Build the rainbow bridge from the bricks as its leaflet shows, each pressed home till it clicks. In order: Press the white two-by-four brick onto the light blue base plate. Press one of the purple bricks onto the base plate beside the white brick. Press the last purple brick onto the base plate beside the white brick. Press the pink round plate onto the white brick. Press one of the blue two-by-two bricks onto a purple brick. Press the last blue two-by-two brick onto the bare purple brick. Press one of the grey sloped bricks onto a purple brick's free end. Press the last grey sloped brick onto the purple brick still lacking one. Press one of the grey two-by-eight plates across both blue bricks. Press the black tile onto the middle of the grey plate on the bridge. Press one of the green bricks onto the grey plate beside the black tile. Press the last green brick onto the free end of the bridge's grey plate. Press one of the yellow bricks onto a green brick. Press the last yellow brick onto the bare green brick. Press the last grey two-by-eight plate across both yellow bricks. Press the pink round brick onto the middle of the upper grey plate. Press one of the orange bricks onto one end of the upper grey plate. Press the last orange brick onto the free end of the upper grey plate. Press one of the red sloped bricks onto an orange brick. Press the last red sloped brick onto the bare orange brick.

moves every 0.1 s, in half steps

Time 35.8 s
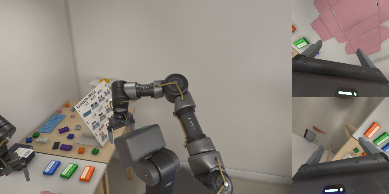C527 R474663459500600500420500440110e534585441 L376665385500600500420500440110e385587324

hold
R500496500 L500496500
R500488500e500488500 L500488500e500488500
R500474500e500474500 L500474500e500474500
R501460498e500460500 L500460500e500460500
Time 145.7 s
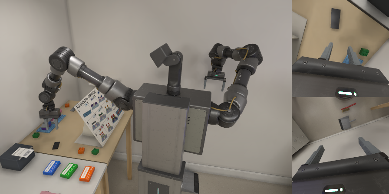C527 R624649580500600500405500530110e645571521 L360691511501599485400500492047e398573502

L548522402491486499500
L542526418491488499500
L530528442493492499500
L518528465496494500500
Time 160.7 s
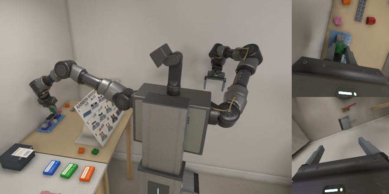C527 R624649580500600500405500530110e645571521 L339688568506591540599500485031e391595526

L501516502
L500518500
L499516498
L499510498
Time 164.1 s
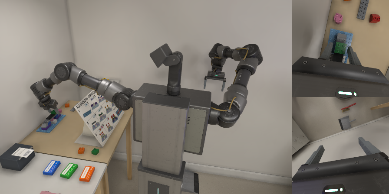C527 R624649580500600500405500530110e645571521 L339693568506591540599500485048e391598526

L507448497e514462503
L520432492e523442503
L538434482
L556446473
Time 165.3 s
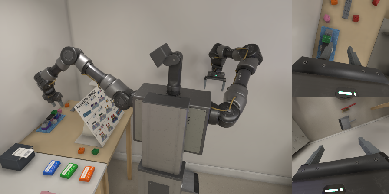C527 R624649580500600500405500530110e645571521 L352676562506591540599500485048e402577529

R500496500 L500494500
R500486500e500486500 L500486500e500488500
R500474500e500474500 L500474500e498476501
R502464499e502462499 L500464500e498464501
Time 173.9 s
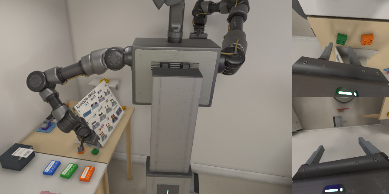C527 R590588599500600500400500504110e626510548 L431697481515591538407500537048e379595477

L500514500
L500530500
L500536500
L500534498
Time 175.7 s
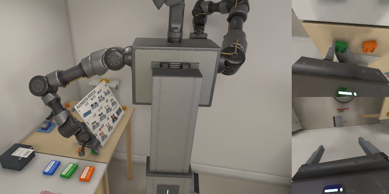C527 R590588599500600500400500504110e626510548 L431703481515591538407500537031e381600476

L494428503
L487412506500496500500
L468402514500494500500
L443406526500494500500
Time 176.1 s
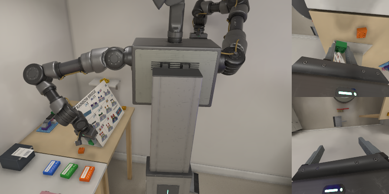C527 R590588599500600500400500504110e626510548 L427686482514592538406500534031e377587478

L416428539502494500500
L399456547502494500500
L387480549500494500500
L383492550500494500500
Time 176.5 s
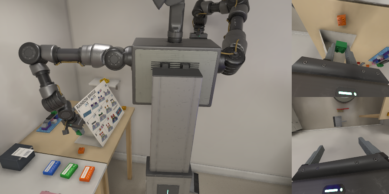C527 R590588599500600500400500504110e626510548 L407678492512591539405500531031e374563484

L382498552500494500500
L384498554500494500500
L386498557500494500500
L391498563500492500500
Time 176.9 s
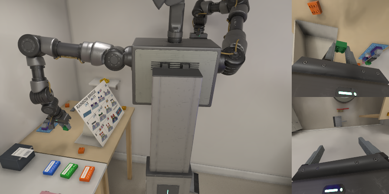C527 R590588599500600500400500504110e626510548 L385678502511591539404500527031e375553486

L392500569
L396500572500494502500
L401500577500494502500
L406498581500492502500
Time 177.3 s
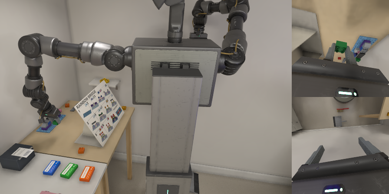C527 R590588599500600500400500504110e626510548 L365678517509591540403500523031e375553486

L406498585500492500500
L406500585500494500500
L408506587500494500500
L412512584498494502500
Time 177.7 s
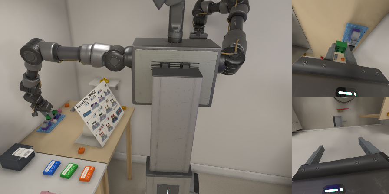C527 R590588599500600500400500504110e626510548 L346678534508591540402501519031e374560487

L423526573500494502500
L437536559500494502500
L462542535
L482540518
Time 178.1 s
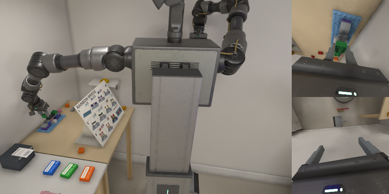C527 R590588599500600500400500504110e626510548 L335685544507591540401501515031e375578490

L495526505500498502500
hold
L500500498
hold
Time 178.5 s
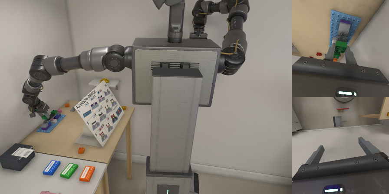C527 R590588599500600500400500504110e626510548 L335688544506591540401500514031e376582491

hold
L500506500
L502510500
L502514500
L502516500
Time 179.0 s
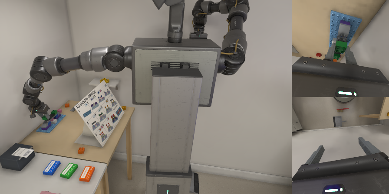C527 R590588599500600500400500504110e626510548 L335689544506591540401500515031e376584491

L502516500
L500512500
L500506502
L502504502
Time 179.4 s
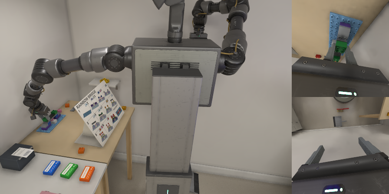C527 R590588599500600500400500504110e626510548 L335692544506591540401500514031e377586492

L503500504
L501500504
L498502502
L496502497
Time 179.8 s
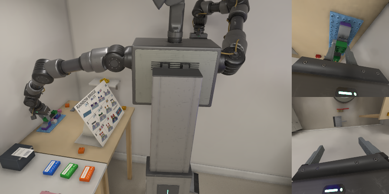C527 R590588599500600500400500504110e626510548 L335692545506591540401500515031e377587492

L499500496
L501500496
hold
L500502500
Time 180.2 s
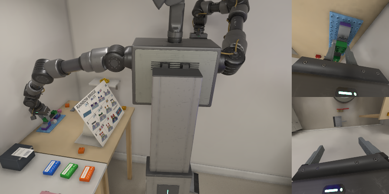C527 R590588599500600500400500504110e626510548 L335692544506591541401500514031e377587492

L500508502498500500500
L501516504
L501520504
L503524504
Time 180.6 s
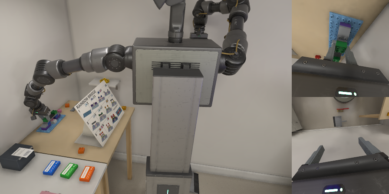C527 R591588599500600500400500504110e626510548 L335693545505591540401499514031e378589493

hold
hold
L502514502
L502508500
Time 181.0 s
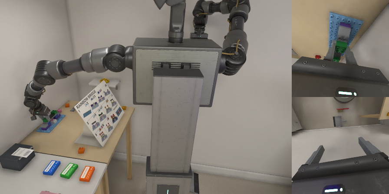C527 R591588599500600500400500504110e626510548 L335693545506591540401500514031e378589493

L502504500
L502502500
hold
hold
L502502500500500500517
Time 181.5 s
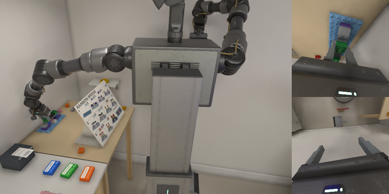C527 R590588599500600500400500504110e626510548 L335693545506591540401500514031e377588492

hold
hold
hold
L500496500
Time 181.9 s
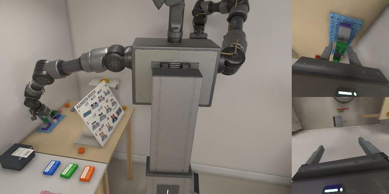C527 R590588599500600500400500504110e626510548 L335693545506591540401500514048e377588492

L500478500
L499456496
L500438482
L505432459
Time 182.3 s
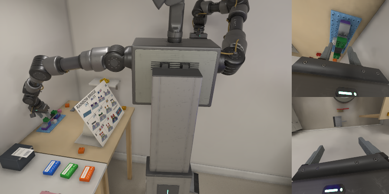C527 R590588599500600500400500504110e626510548 L335687544505591540401500514048e376580490

L509442426
L513460401
L515474397
L512482410
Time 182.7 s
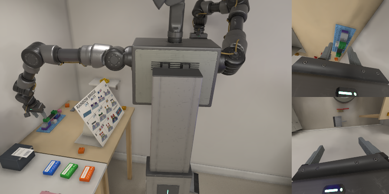C527 R591588599500600500400500504110e626510548 L337677527505592540401499514048e374563488

L509490430
L507494449
L505498473
hold
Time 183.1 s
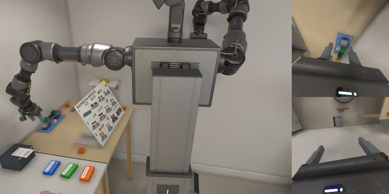C527 R590588599500600500400500504110e626510548 L339676516505591540401500514048e374561487

L500500498
hold
hold
B500500497
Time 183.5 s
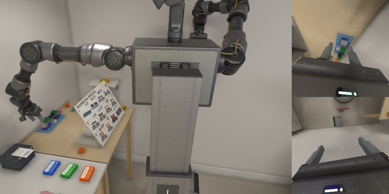C527 R590588599500600500400500504110e626510548 L339676516506591540401500514048e374561487

B500500487
B500500472
L503498504 B500500458
R508502501 L505498505 B500500446
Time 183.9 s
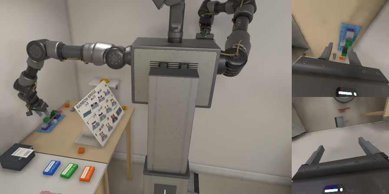C527 R603587593500600500401500514110e632510541 L344676534510591540403500524048e377561498

L505498505500502500500 B500500437
B500500430
B500500426
L502498499 B500500427
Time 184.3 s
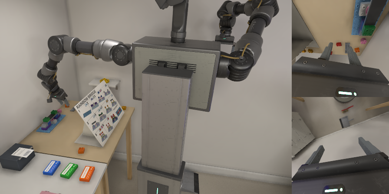C527 R630588575500600500406500534110e646510519 L365676573518591536410500545048e388561530

B500500430
B500500435
B500500442
L497500499 B500500452
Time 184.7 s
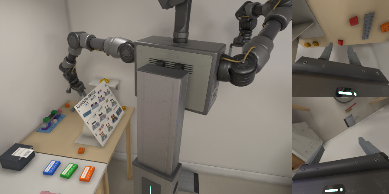C527 R650588555500600500414500551110e656510496 L389676602524591532420500560048e404561557

B500500464
L496502498 B500500479
R496498501
R494498502 L495502497500498500500
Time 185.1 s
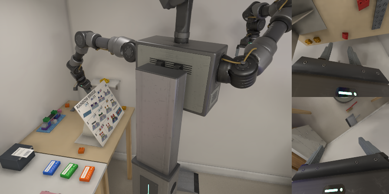C527 R655588549500600500417500556110e658510486 L396676610526591531424500565048e411561566

hold
L499500498
hold
hold
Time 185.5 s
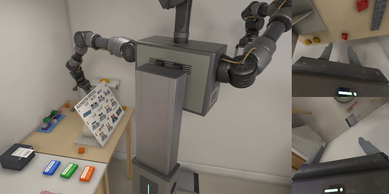C527 R654588549500600500417500556110e657510487 L396676609526591531423500564048e411561566

hold
R500500500
hold
hold
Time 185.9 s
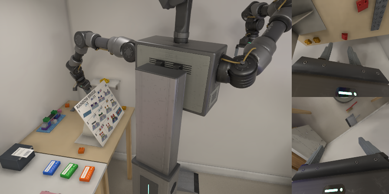C527 R654588549500600500417500556110e657510487 L396676609526591531423500564048e411561566

hold
L513502500500510500509
L527508501500522500500
L544514503500534500500
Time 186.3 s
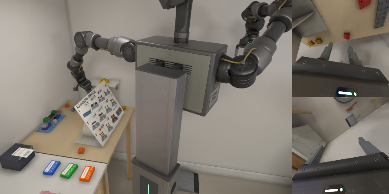C527 R654588549500600500417500556110e657510487 L399677609529591529429500571056e411561566

L555518504500542500500
L565520504500550500500
L569522503500556500500
L572522503500558500500
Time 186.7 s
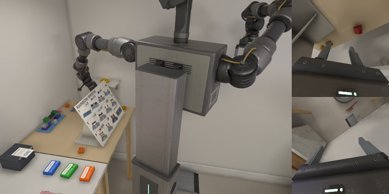C527 R654588549500600500417500556110e657510487 L411681610537591517458500591057e412564567

L571524505500558500500
L571524505500560500500
L568524504500560500500
L568524502498560501500
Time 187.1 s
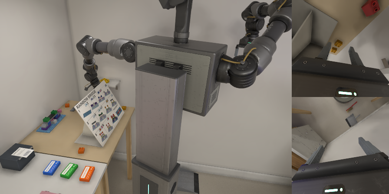C527 R654588549500600500417500556110e657510487 L425686611541591502497499600057e412571568

L567524500498558501500
L567526500498558501500
L564530500498558501500
L556532499498554501500
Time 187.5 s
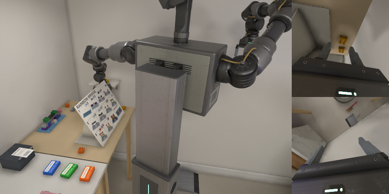C527 R654588549500600500417500556110e657510487 L438692612538591486535500594057e418587571

L544532500498546501500
L528528500500536500500
L517522499500526500500
L505512496
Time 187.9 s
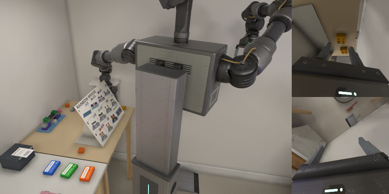C527 R654588549500600500417500556110e657510487 L444697612534591478555500583057e427595578

L500506497
hold
hold
L500500500500502500500
hold
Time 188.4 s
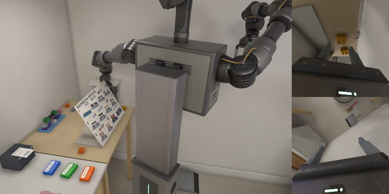C527 R654588549500600500417500556110e657510487 L443697612534591477556500583057e429596578

hold
hold
L500514500
L500528500
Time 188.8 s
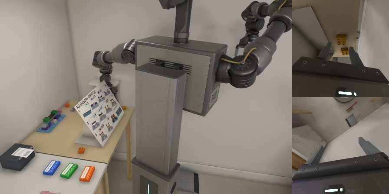C527 R654588549500600500417500556110e657510487 L443699612534591477556500583057e429597579

L500538500
L498534501
L500528500
L500518500
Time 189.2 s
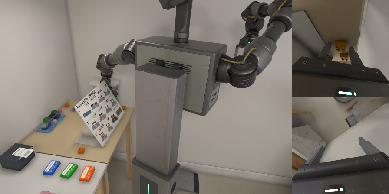C527 R654588549500600500417500556110e657510487 L443705612534591477556500583057e435602580

hold
hold
hold
L500500500501500502460
L500500500501500502460
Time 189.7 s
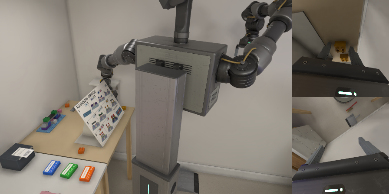C527 R654588549500600500417500556110e657510487 L443706612534591477556500583056e436603581

L499500498500500500460
L500500500500500500460
hold
hold
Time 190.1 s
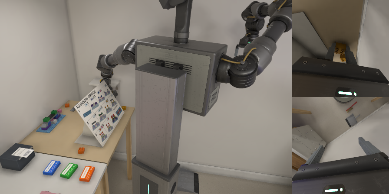C527 R654588549500600500417500556110e657510487 L443706612533592478556500583031e436603581

L500496500
L499478498
L497456497500504500500
L481444489500520500500
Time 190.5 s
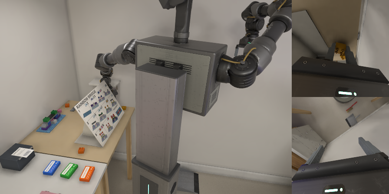C527 R654588549500600500417500556110e657510487 L443702612533592477557500582031e432600579

L462444479499540498500
L438456468499554498500
L422466460498562501500
L410476455498566501500e494472505
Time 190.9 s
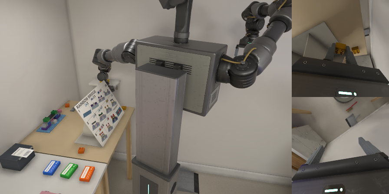C527 R654588549500600500417500556110e657510487 L432693606524592468580500559031e429593580

L405482453498566501500
L404484454500566500500
L405486456500566500500
L404486457500568500500
